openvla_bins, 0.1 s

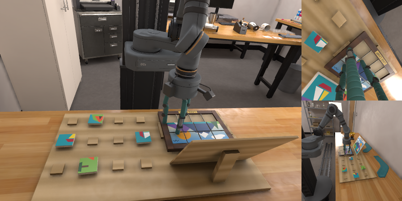R 89 83 673, -8 83 56, -16 -56 81, 62. Base. Camera 483, 8 -82 -56

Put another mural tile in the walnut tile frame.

128 128 128 128 128 128 143 128 128 128
